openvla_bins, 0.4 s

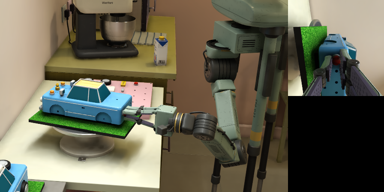R -46 59 1546, -96 -15 24, 5 -92 -38, 13. Base. Camera 1662, 5 -92 -38

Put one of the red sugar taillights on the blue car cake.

131 126 124 128 128 128 50 128 128 128
